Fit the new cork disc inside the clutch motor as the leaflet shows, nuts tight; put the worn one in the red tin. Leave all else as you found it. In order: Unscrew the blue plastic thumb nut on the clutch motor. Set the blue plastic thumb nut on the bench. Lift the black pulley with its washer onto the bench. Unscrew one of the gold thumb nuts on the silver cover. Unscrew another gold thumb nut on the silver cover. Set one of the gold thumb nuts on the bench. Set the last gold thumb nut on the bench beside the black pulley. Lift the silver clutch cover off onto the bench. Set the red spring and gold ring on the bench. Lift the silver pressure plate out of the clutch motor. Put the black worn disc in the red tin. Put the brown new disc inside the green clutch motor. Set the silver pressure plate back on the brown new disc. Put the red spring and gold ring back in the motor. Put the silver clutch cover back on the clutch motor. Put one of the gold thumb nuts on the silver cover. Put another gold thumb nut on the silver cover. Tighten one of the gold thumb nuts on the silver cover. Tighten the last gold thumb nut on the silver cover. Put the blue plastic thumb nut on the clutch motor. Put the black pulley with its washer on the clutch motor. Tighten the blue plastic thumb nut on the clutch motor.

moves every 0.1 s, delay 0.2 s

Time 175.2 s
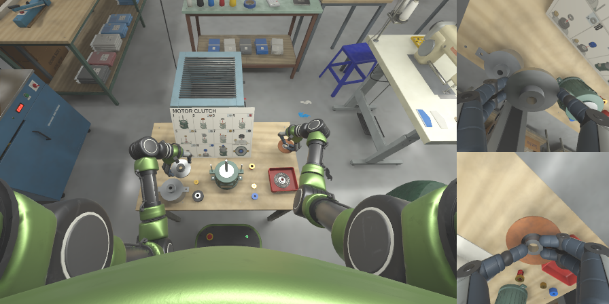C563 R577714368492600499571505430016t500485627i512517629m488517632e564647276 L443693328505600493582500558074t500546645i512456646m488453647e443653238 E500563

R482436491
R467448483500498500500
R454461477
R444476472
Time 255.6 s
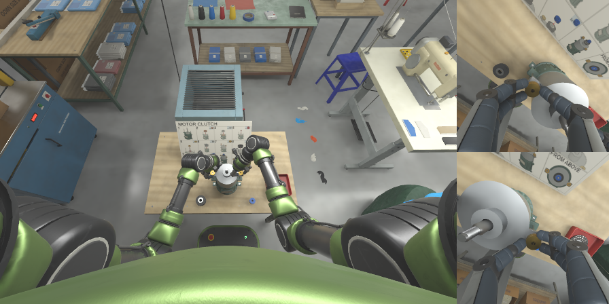C563 R514720331501600500589499545017t500482646i512515647m488516647e550653255 L478719331499600500584501555017t500519645i512485646m488484646e441653238 E500563

R500499500501572501500t500520490i500483493m500485493 L501499499500571499500t500485495i500510496m500512497
R501499500502569501500t500519492 L501499499500568500500t500483493i500514494m500513495
R500498500502560501500m500487495 L500498498500559500500t500482492i500515494m500513495
R500498499502540501500 L500498498499540500500t500481491i500516493m500514494
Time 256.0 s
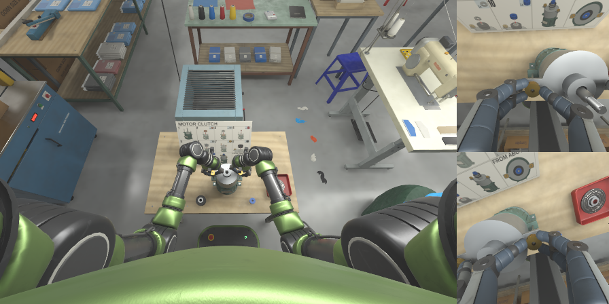C563 R514720331502600499594498466013t500484644i512514646m488514646e553654243 L478719331500600501597500477015t500518645i512485646m488486646e444653250 E500563

Ri500485494 Lt500482492
Rt500515494i500487495m500489496 L500498499499507500500t500486494i500513495m500511496
Rt500512495i500489496m500491497 Lt500488495i500512495m500510496
Li500511496m500509497
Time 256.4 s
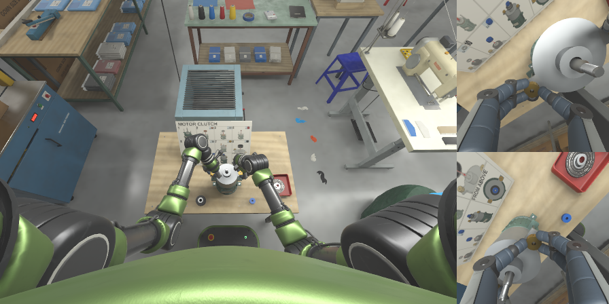C563 R514720331500600499564499423013t500484644i512513646m488514646e555653237 L478719330500600500572500431013t500516644i512486646m488486646e446652259 E500563

hold
hold
Lm500510496
R499498499 L500498498
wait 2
Rt500508497i500493498m500494498 Lt500492497i500508497m500506497
R500498499500496500500t500502499i500498499m500498499 L500497499500495500500t500498499i500502499m500502499
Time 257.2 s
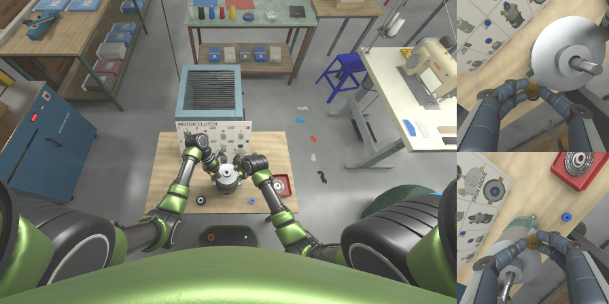C563 R514720331500600500563500422014t500483644i512514646m488515646e555653237 L478719330500600500571500430014t500517644i512485646m488486646e446652259 E500563

R500497499500478500500t500499500i500501500m500501500 L500497499500478500500t500501500i500499500m500499500
R500497499500458500500t500498500i500502500m500502500 L500497499500458500500t500502500i500498500m500498500
R499497499500441500500t500497500i500503500m500504500 L500497499500441500500t500503500i500497500m500497500
R499498498500433500500t500495500i500506500m500505500 L500497499501433499500t500505500i500494500m500494500
R499499499500429501500t500494501i500506500m500506500 L500498500501429499500t500506500i500494500
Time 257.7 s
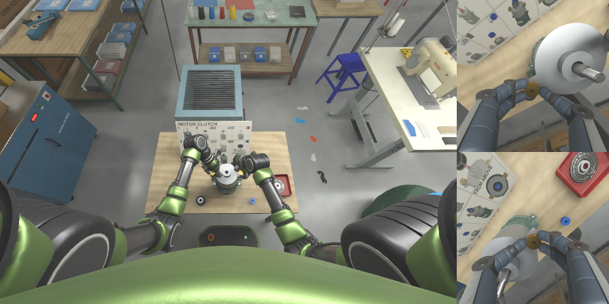C563 R514719331501600499577499436018t500481645i512516647m488516646e554653238 L478719330500600500584500445018t500519645i512483647m488484646e445653256 E500563

R500499499500428501500t500497501m500504500 L501499500501428499500t500503501i500496500m500496500
R500499499499429501500 L501500500501430499500
R500499499499431500500i500499500m500500501 L501500500501432499500t500501501i500501500m500500501
R500500499499446500500t500505500i500494500m500496500 L500500500501447499500t500495500i500505500m500504500
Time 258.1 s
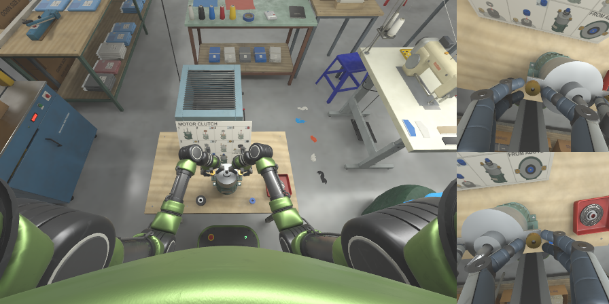C563 R514719331501600500600499509029t500476645i512522647m488522646e551653249 L478719331499600500598501521029t500524645i512478647m488478646e442654244 E500563

R500500499499468500500m500495500 L501500500501468499500
R500501498t500505500i500494500m500494500 Lt500495500i500505500m500505500
Rt500505500i500494500m500495500 L501500499501497500500t500495500i500505500m500505500
R501500499500513500500t500505500i500494500m500495500 L500500498500513500500t500495500i500505500m500505500
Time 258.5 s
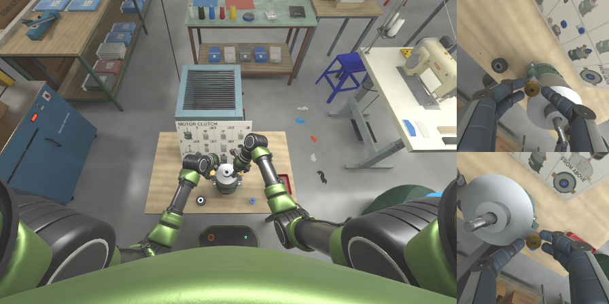C563 R514719331500600500574499568023t500479645i512518647m488520647e548652259 L478719331500600500566500575023t500521645i512481647m488480647e440653236 E500563

R500500499500533500500t500502500i500499500m500499500 L500500498500533501500t500495500i500500499m500505500
R500500500500553500500t500508497i500493497m500493498 L500500498500552501500t500497499i500503499m500503499
R500500500500564500500t500516493i500488494m500488495 L501500498500565500500t500489495i500509497m500507497
R500500500501570500500t500521490i500483493m500483493 L501499498500570499500t500481491i500514495m500512495
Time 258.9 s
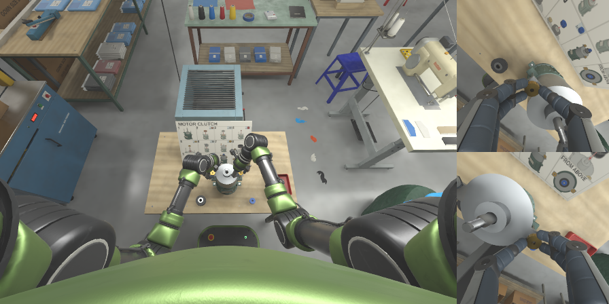C563 R514719331501600500580500560016t500482646i512515648m488517647e549652258 L478719331500600500573500569016t500518646i512484647m488485647e440653237 E500563

R500499500501572500500m500485493 L501499498500573499500t500479490i500515494m500514494
R500499499502572500500m500484493 L500499498500572499500t500482492i500513495m500513495
R501499499502569501500m500484494 L500499498500569500500t500482491i500514494m500513494
R500499499502561501500t500514494i500489496m500489496 L499499498499561500500t500488495i500509496m500509496
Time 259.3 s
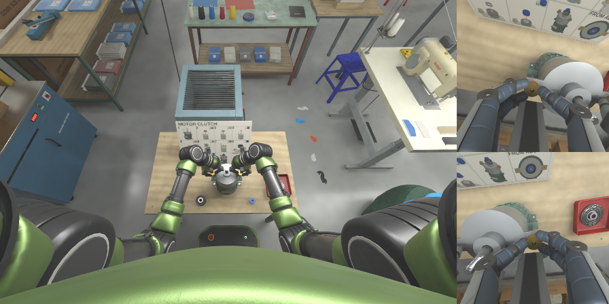C563 R514720331502600499599498489013t500484645i512513646m488515646e552654246 L478719331499600501600501500013t500516645i512486646m488486646e443654246 E500563

R500498499502541501500t500504499i500497499m500497499 L500498499499541500500t500497499i500503499m500503499
R500498499501516501500t500499500i500501500m500501500 L500498499499516500500t500501500i500499500m500499500
R499498499501484500500t500498500i500502500m500502500 L500498499500483500500t500502500i500498500m500498500
R499498498500458500500t500497500i500503500m500503500 L500498500500458500500t500503500i500497500m500497500
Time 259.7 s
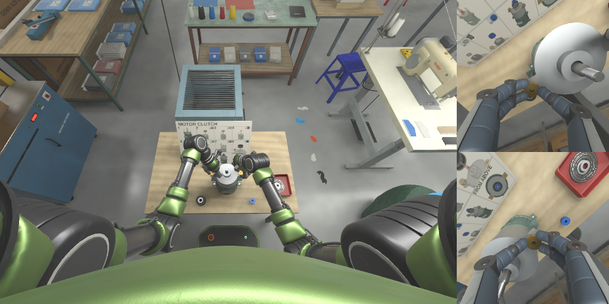C563 R514719331501600499568499427014t500484645i512514647m488515646e554653238 L478719330500600501576500435014t500516644i512485646m488485646e445653258 E500563

R499498498500441500500t500496500i500505500m500504500 L500498500500440500500t500504500i500495500m500495500
R499498499500432500500t500494500i500508500m500507500 L500498500500432499500t500506500i500494500m500494500
R499498500500429501500t500494500i500506500m500505500 L500499500500429499500
R499498500500428501500t500498500m500503500 L500499500501429499500
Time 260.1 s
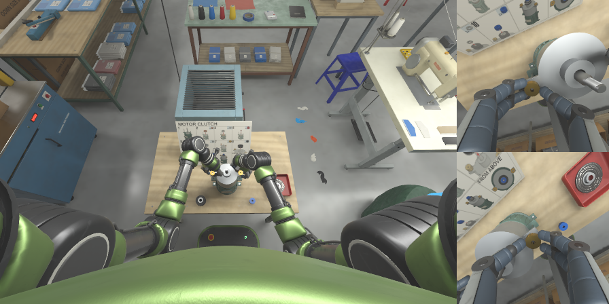C563 R514719331501600499588499452021t500479645i512517647m488518647e553654240 L478719331499600500593501463021t500520645i512481646m488482646e444653253 E500563

R500499499500429501500 L500499500501430499500t500501501
R500499499499432501500i500498500m500498500 L500499500501433500500i500501500m500501500
R500500499499448500500t500505500i500494500m500495500 L501499500502449499500t500496500i500504500m500505500
R500500499499470500500 L501500499502470499500t500495500
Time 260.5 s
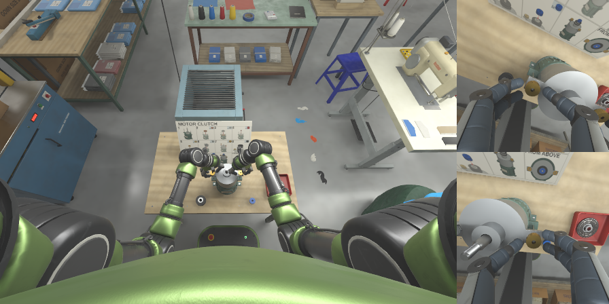C563 R514719331501600501595499531031t500475645i512523647m488523647e550653252 L478719331499600499591501541030t500524645i512477646m488477647e441654241 E500563

Rt500505500i500494500m500495500 Lt500495500i500504500m500505500
R500500499500499500500t500505500i500494500m500495500 L501501498500498500500t500495500i500504500m500505500
R500500499500515500500t500505500i500494500m500495500 L501500498500515500500t500495500i500504500m500505500
R500500499500535500500t500505500i500497500m500499500 L501500499500535501500t500495500i500504500m500505500
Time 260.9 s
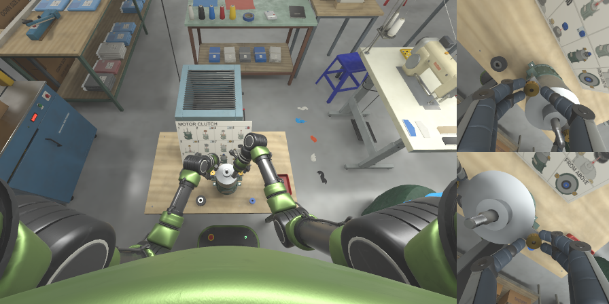C563 R514719330500600500572500570021t500480645i512517647m488518647e548652260 L478719331501600500564499577022t500520645i512481646m488482647e440653236 E500563

R500500500500554500500t500507497i500494497m500494497 L500500498500554500500t500501500i500505500m500501500
R500500500500565500500t500514493i500488494m500488495 L500500498500565500500t500495498i500503499m500503499
R500500500501570500500t500520490i500483492m500483493 L501499499500571499500t500486494i500507497m500509496
R500499500501572500500i500485493m500485494 L501499499500573499500t500479491i500511495m500513495
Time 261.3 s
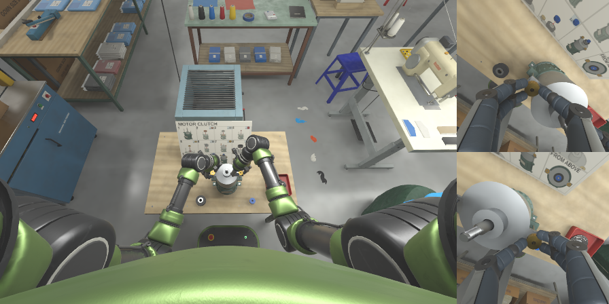C563 R514719331501600500589499545016t500483646i512515647m488516647e550653255 L478719331499600500584501555016t500518646i512484647m488485647e441653238 E500563

R501499499501571500500i500485494m500485494 L500499499500571499500t500479490i500513494m500514494
R501499499502569501500 L500498499500568500500t500480490i500514494m500515494
R500498499502560501500 L500498499500559500500t500480491
R500498499502540501500 L500498499500540500500
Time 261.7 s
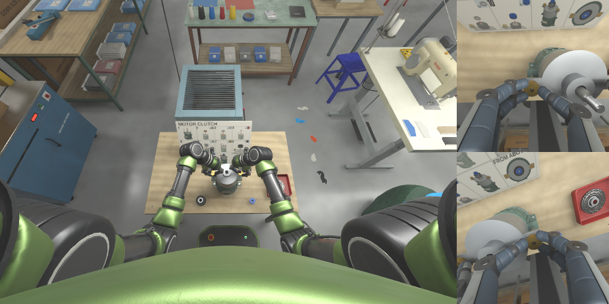C563 R514720331502600499594498467013t500484644i512513646m488515646e553654243 L478719330500600500597500477013t500516645i512485646m488486646e443653250 E500563

hold
R499498499501507500500 L500498500500507500500t500482492
Lm500515494
Li500515494m500516493
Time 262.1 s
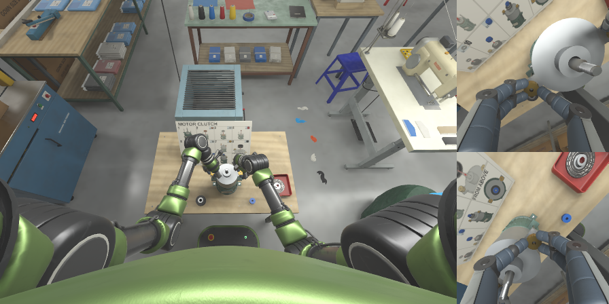C563 R514719331500600499564499423013t500484644i512513646m488515646e555653237 L478719330501600500572500431013t500515644i512485646m488486646e446652258 E500563

hold
Rt500517492i500486494m500487495 Lt500483493i500514495m500514494
R500499499t500508497i500493498m500494498 L500499499t500492497i500506498m500507498
R500499499500498500500t500499500i500501500m500501500 L500499499500498500500t500501500i500499500m500499500
R500499499500484500500t500498500i500502500m500502500 L500499500500484500500t500502500i500498500m500498500
R500498499500464500500t500497500i500503500m500503500 L500499500500463501500t500503500i500497500m500497500
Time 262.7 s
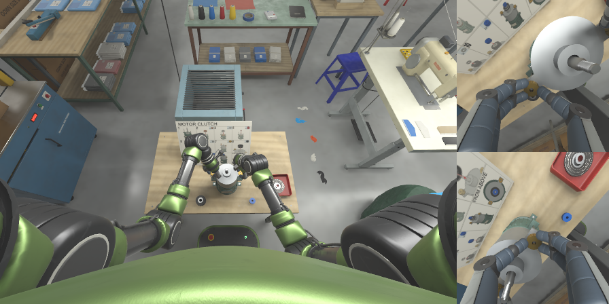C563 R514719331500600500563499422013t500484644i512514646m488515646e555653237 L478719330501600500571500430013t500515645i512484646m488486646e446652259 E500563

R500498499500445500500t500497500i500503500m500504500 L500498500500445500500t500503500i500497500m500497500
R499498499500434500500t500495500i500507500m500505500 L500498500500434500500t500505500i500494500m500494500
R499498499500429501500t500494500m500505500 L500498500500430500500t500506500i500496500
R499498499500428501500m500503500 L500499500501429500500t500504500
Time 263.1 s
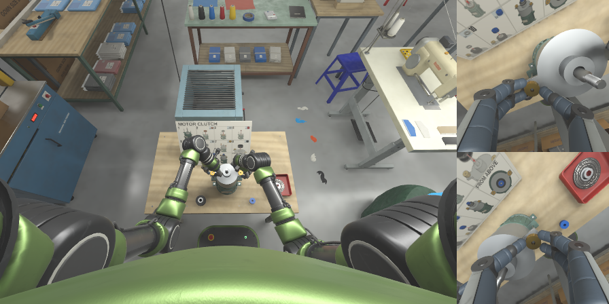C563 R514719331501600499584499446021t500480645i512517647m488518646e554654240 L478719331500600500590500456020t500519645i512481646m488482647e444653254 E500563

R500498499500429501500t500499501 L500499499501429499500
R500499499499431500500 L500500499501431499500
R500500498499441500500t500504500i500495500m500496500 L500500500502441499500t500496501i500505500m500505500
R500500498499461500500t500505500 L501500500502462499500
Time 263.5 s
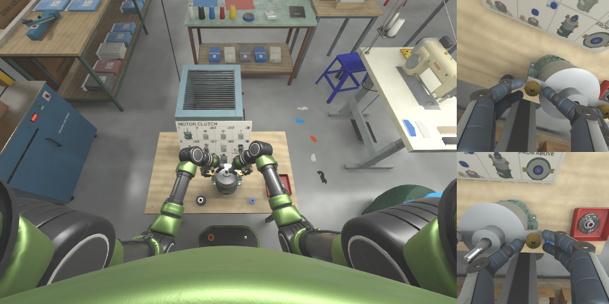C563 R514719331501600501597499523031t500475645i512523647m488523646e551653251 L478719331499600499594501534030t500524645i512477646m488478647e442654242 E500563

R500501499t500505500i500495500m500496500 Lt500496500m500505500
Rt500505500i500495500m500496500 Lt500495500i500505500m500506500
R500500500500507500500t500505500i500495500m500496500 L501500498500507500500t500495500i500505500m500506500
R500500499500527500500t500505500i500495500m500496500 L501500498500527501500t500495500i500505500m500506500
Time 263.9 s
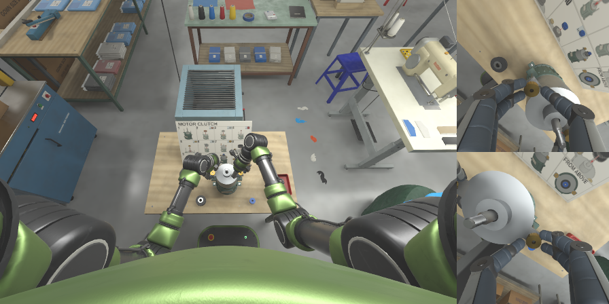C563 R514719330500600500572500569022t500479645i512518647m488519646e548652259 L478719331501600500564499577022t500521646i512482646m488482647e440653236 E500563

R500500500500547500500t500499500i500494500m500495500 L501500499500547501500t500499499i500501499m500502499
R500500500500562500500t500505498i500496498m500497499 L501500499500562500500t500490496i500506497m500507497
R500500500500569500500t500513495i500491496m500492497 L501500499500569500500t500482492i500512495m500513494
R500499499501572500500t500522490i500487494m500486494 L501499498500572499500t500478490i500515494m500516493
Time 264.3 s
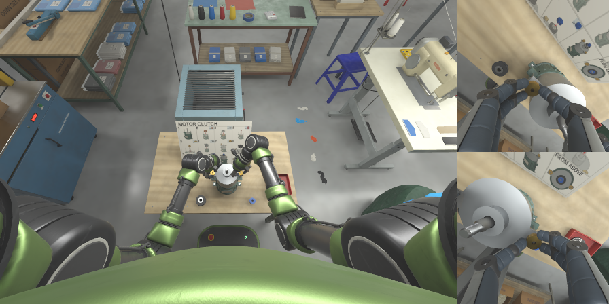C563 R514719331501600500586499551016t500482646i512514647m488516647e549653257 L478719331499600500580500560016t500518646i512485647m488485647e440653238 E500563

R500499499501572501500t500522490i500486494m500486494 L500499498500572499500t500480490
R500499499502569501500i500485494m500485494 L500499498500570499500t500480491i500515494
R501498499502565501500t500518492i500487495m500487495 L499499498500565500500t500484493i500513495m500514495
R500498500502547500500t500508497i500495498m500495498 L500499498500547500500t500493498i500505498m500506498
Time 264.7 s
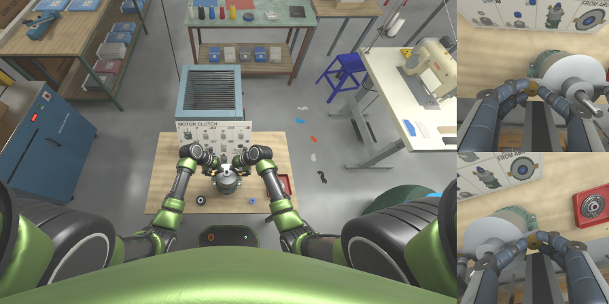C563 R514720331502600499597498474013t500484645i512513646m488515646e552654244 L478719331500600501599500485013t500516644i512486646m488486646e443653249 E500563

R500498499502525500500t500499500i500501500m500501500 L500499499499525500500t500501500i500499500m500499500
R499498499501493500500t500498500i500502500m500502500 L500499499499493500500t500502500i500498500m500498500
R499498498500465500500t500497500i500502500m500502500 L500498500500465500500t500503500i500498500m500498500
R499498499500444500500t500496500i500504500m500504500 L500498500500444500500t500504500i500497500m500497500
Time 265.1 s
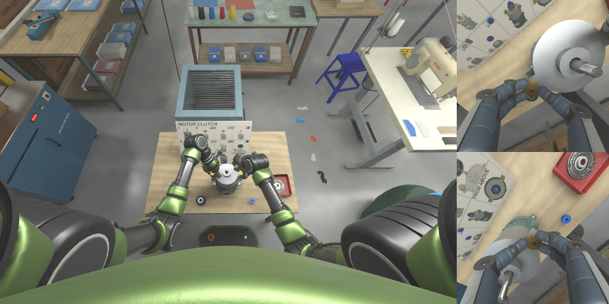C563 R514720331501600499565499424015t500483645i512514647m488516646e555653237 L478719330501600501574500432015t500516645i512484646m488485647e445652258 E500563

R499498499500434500500t500494500i500508500m500506500 L500498500500434500500t500506500i500494500m500493499
R499498499500429501500i500507500 L500498500500430500500i500494500
R500498499500428501500t500498500m500503500 L500499500500428499500t500503501m500496500
R500498499499429501500 L500499500501429499500i500499500
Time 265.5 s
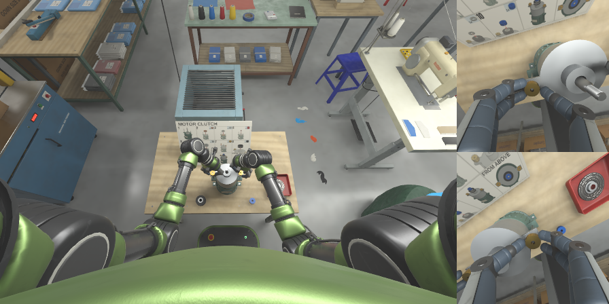C563 R514719331502600500593498465024t500478645i512519647m488520646e553654242 L478719331500600500597500475023t500521645i512481646m488481647e444653251 E500563

R500499499499431501500 L500499500501431499500
R500500499499442500500t500504500i500495500m500496500 L501499500502443499500t500495500i500504500m500505500
R500500499499463500500 L501500500502464499500
R500500499t500504500i500495500m500496500 Lt500495500i500504500m500505500
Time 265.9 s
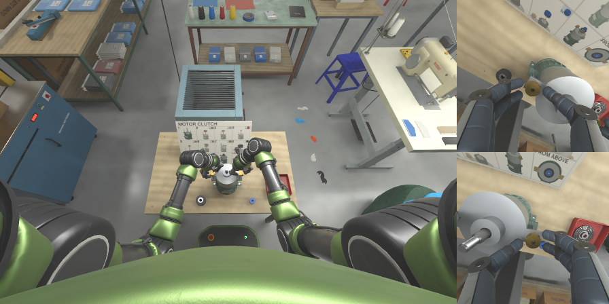C563 R514719331501600501590499543030t500476645i512523647m488523646e550653255 L478719331500600499584501554030t500524646i512477646m488477647e441653239 E500563

Rt500504500i500495500m500495500 Lt500495500i500504500m500505500
R500500499500509500500t500504500i500495500 L500500498500509500500t500495500i500504500m500505500
R500500499500530500500t500504500i500495500m500495500 L500500498500529501500t500495500i500504500m500505500
R500500499500549500500t500499500i500495500m500495500 L500500498500549501500t500500499i500504501m500500499
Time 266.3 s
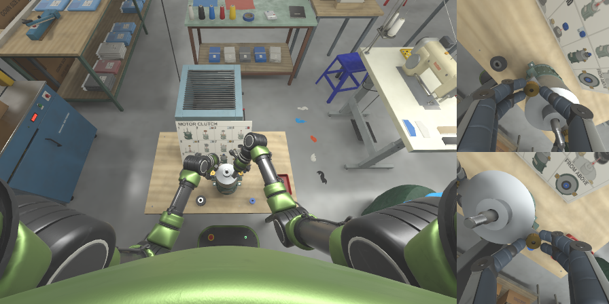C563 R514719331500600500571500570020t500481645i512518647m488518646e548652260 L478719331501600500564499577020t500518646i512482646m488482647e440653236 E500563

R500500500500563500500t500504499i500496499m500497499 L501500498500563500500t500500499i500504500
R500500500501569500500t500513495i500491496m500492496 L501500498500569500500i500505500m500499500
R500500500501572500500t500521491i500486494m500486494 L501499498500572499500t500492498i500504498m500505499
R500499500501571500500t500521490i500486493m500486494 L501499499500572499500t500485495i500509496m500511497
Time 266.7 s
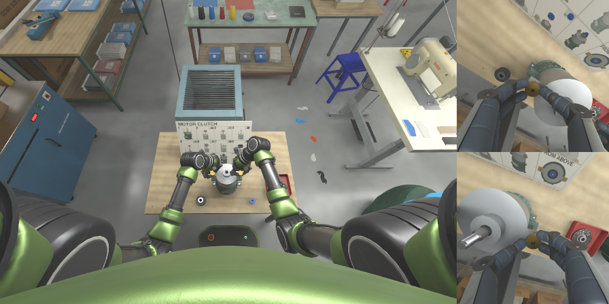C563 R514719331501600500594499533017t500481646i512514647m488515647e550653253 L478719331499600500590501543017t500519646i512485647m488484646e441654240 E500563

R500499500502569501500i500485493m500485494 L501499498500569499500t500486495i500508496m500509497
R500499500502564501500i500485494 L500499498499564500500i500509496
R500499500502546501500 L500499498499546500500t500486494i500511496m500509497
Rt500517493i500487495m500487495 L500498499499526500500t500485494i500512495m500510496
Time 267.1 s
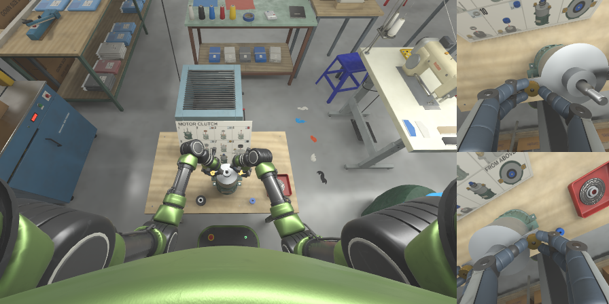C563 R514720331502600499589498454013t500484644i512513646m488514646e553654241 L478719331500600501593500464014t500517645i512485646m488486646e444653252 E500563

Rt500513495i500489496m500490496 Lt500485494i500513495m500511496
R500499499501503500500 L500499499t500485494
Rm500489496 Lm500512496
Lt500484493i500514494m500512495
